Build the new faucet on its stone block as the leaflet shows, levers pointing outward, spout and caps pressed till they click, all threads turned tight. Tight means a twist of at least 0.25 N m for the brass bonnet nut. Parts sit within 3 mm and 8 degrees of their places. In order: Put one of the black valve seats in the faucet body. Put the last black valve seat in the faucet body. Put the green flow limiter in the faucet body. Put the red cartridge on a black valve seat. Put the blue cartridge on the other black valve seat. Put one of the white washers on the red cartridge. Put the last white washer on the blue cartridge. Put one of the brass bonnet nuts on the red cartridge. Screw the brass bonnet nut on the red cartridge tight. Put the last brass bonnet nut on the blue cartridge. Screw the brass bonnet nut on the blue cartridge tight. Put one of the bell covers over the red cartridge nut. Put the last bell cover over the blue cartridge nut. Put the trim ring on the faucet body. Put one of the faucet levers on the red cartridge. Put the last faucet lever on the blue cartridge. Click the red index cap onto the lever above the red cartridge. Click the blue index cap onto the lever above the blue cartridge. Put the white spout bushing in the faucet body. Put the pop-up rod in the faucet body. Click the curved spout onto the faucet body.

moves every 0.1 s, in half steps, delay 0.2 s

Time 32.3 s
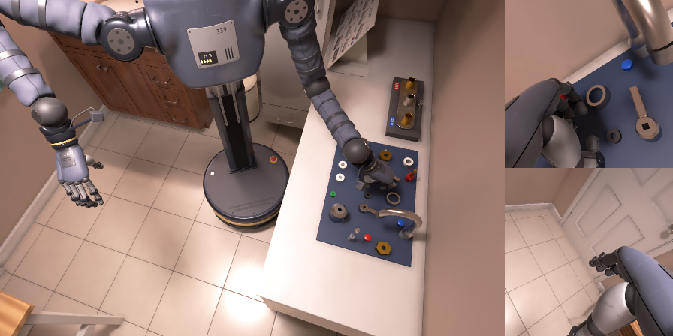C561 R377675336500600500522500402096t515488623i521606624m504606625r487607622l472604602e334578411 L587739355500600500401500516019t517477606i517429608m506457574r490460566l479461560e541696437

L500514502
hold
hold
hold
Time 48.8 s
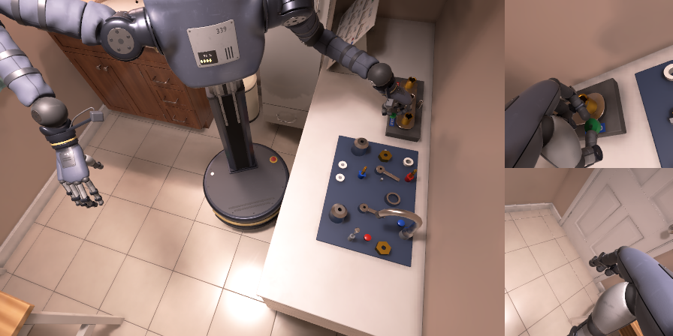C561 R377675336500600500522500402096t515488623i521606624m504606625r487607622l472604602e334578411 L618725428500600500400500496008t517470607i518439608m507455563r490458556l478458551e541678490

L570494580500476498500
L566496577500476500500
L561498569500476500500
L545508552502482498500
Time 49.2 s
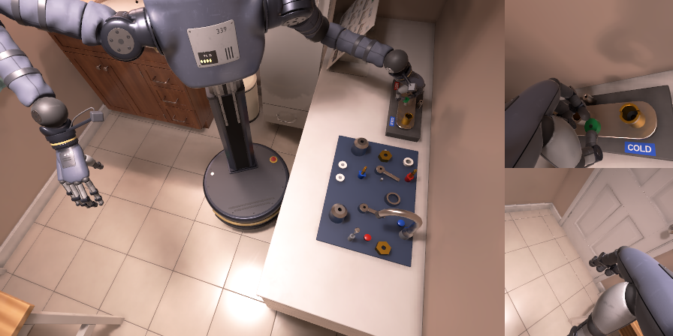C561 R377675336500600500522500402096t515488623i521606624m504606625r487607622l472604602e334578411 L633724445500600500402500479008t517470607i518439608m507455563r490458556l478458551e545675491

L525524527
L509526510
hold
L498502500500500500500
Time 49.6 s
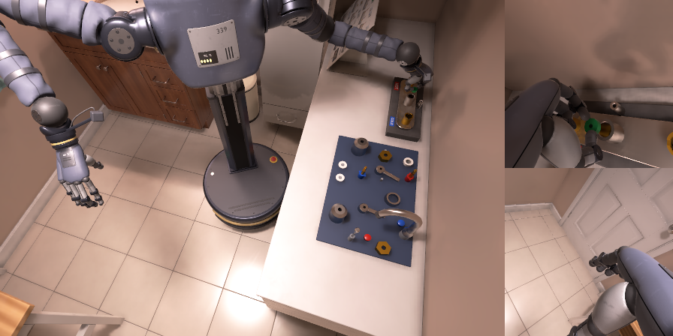C561 R377675336500600500522500402096t515488623i521606624m504606625r487607622l472604602e334578411 L643726456500600500406500467008t517470607i518439608m507455563r490458556l478458551e549675489

hold
L500500500
L500506500
L502518498502500500500
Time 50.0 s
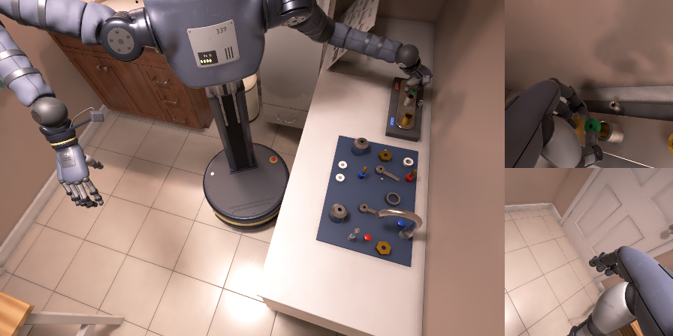C561 R377675336500600500522500402096t515488623i521606624m504606625r487607622l472604602e334578411 L643728456500600500406500467008t517470607i518439608m507455563r490458556l478458551e549675488

L500524496
L500520496t498497497r500499500
L500516500
L500512502
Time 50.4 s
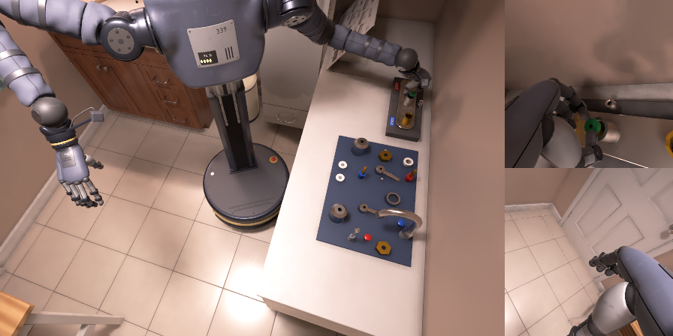C561 R377675336500600500522500402096t515488623i521606624m504606625r487607622l472604602e334578411 L643731456500600501406500467008t517470607i518439608m507455563r490458556l478458551e549676487

L500508500
L502504500
hold
L498500500t501499498i501505498m500500501l500500501e502496506
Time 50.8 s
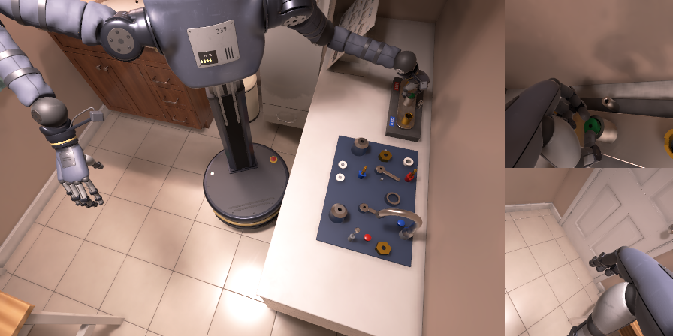C561 R377675336500600500522500402096t515488623i521606624m504606625r487607622l472604602e334578411 L643734456500600501406501467007t516469607i518439609m507455563r490457556l478458550e549677486

Lt501500498i501504498m500500502r500500502l501501502
L500502500t501500499m500500503r500501503l501501503
Lm500501503
L500504500m500501503r500501502l500501502
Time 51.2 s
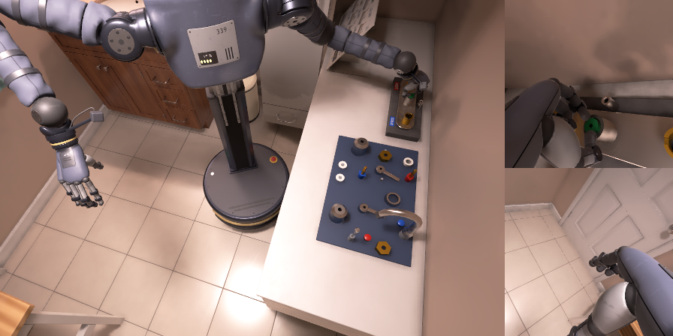C561 R377675336500600500522500402096t515488623i521606624m504606625r487607622l472604602e334578411 L643734456500600501406501467008t517470606i518439608m507455564r490458557l478459552e549676487

hold
hold
hold
Li500501499
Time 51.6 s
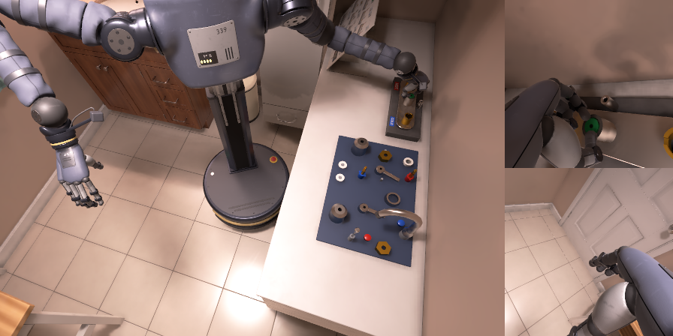C561 R377675336500600500522500402096t515488623i521606624m504606625r487607622l472604602e334578411 L643735456500600501406501467007t517470606i518440608m506456567r490459560l478460554e549677487

Lt500500499i500501500
Lt500502500i500498500
Lt500503501i500497500
Lt500503501i500495500
Lt500501500i499496500m500500503r500500502l500500502
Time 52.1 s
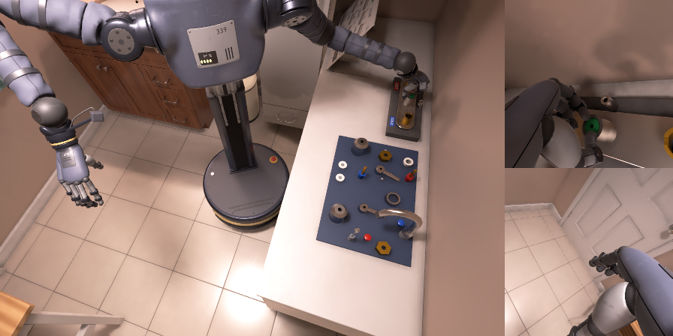C561 R377675336500600500522500402096t515488623i521606624m504606625r487607622l472604602e334578411 L643735456500600501406501467009t517471606i518439608m506456567r490459560l478460554e549677487

Lt500499500m500500505r500502503l501501503
Lm500500505r500502503
Lt500499500m500500504r500501503l501501503
hold
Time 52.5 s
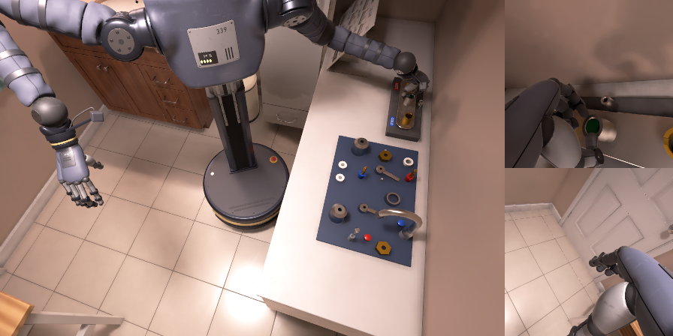C561 R377675336500600500522500402096t515488623i521606624m504606625r487607622l472604602e334578411 L643735456500600501406501467012t517473607i517434608m506457571r490460562l478461556e549677487

Lr500500502
Lr500499502l500500501
hold
L498492498t500501500
L496478496
L483474481500502500500
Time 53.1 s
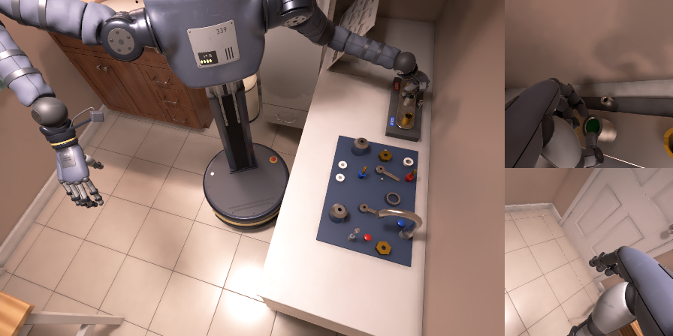C561 R377675336500600500522500402096t515488623i521606624m504606625r487607622l472604602e334578411 L643735456500600501406501467012t517472607i517434608m507457574r490460566l479461559e549677487

L460478456498504498500
L441486437496506496500
L434490427494506496500
L432494423494508498500e468518492
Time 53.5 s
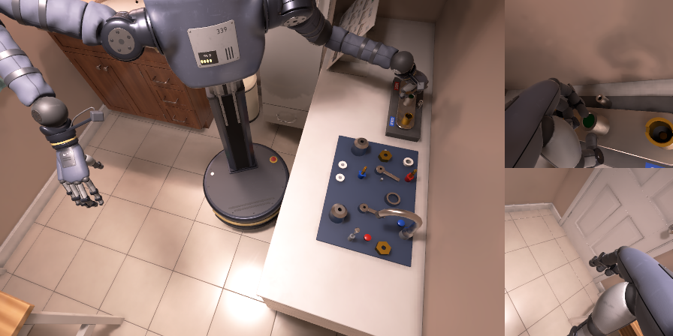C561 R377675336500600500522500402096t515488623i521606624m504606625r487607622l472604602e334578411 L637730450501600500405501468013t517473607i517434608m507457574r490460566l479461559e547677488

L434496423496508498500e473516489
L438498421496508498500e477520481
L446498413494508498500e485524471
L459498408494508498500e498526462
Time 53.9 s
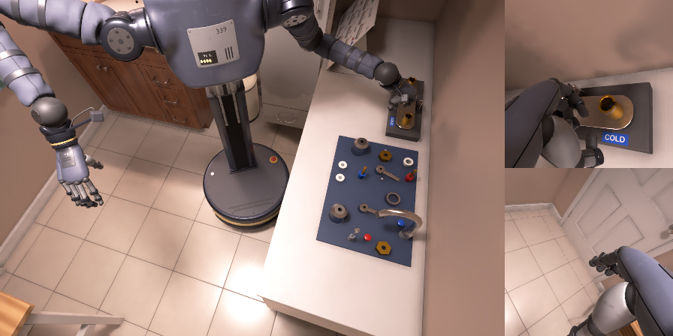C561 R377675336500600500522500402096t515488623i521606624m504606625r487607622l472604602e334578411 L623728433504600497404503474013t517473607i517434608m507457574r490460566l479461559e539681486

L473496405494508498500e508526452
L489496401494508498500e521524445
L503496400494508498500e531520439
L515496401494508498500e535516434
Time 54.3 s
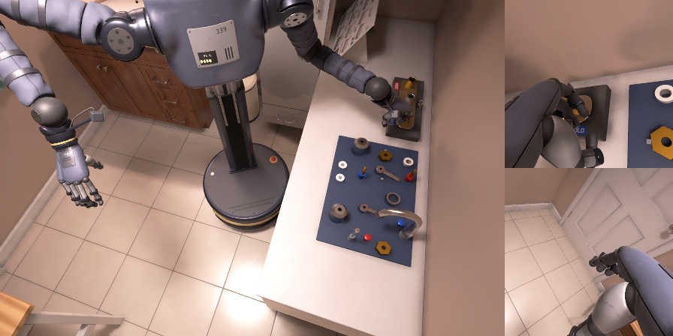C561 R377675336500600500522500402096t515488623i521606624m504606625r487607622l472604602e334578411 L615728413506600492402504479013t517473607i517434608m507457574r490460566l479461559e538687478

L527496403494508498500e540510430
L535494406494508496500e542506428
L537496406494506496500e540502426
L537500410494506498500
